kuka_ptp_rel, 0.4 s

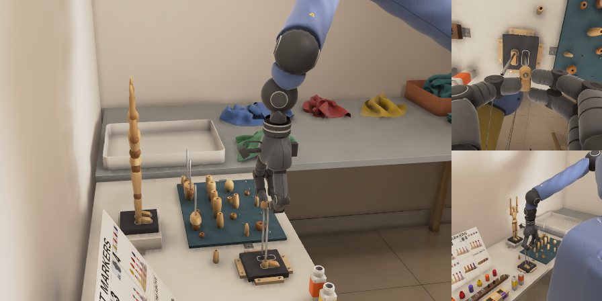R joints 121 17 -117 118 -62 17 -109, 627 17 149, 1 -1 -100, 46 -89 1, 9, tips 0 -18 158, 15 14 160, -15 13 160. Torso joints 565. Camera 471 1027 709, 23 -89 -39, -97 -26 2

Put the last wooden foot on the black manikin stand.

PTP_REL {A1 -3.36, A2 -0.98, A3 -2.25, A4 -0.28, A5 1.72, A6 -4.18, A7 0.10}
GRIP(0.0)
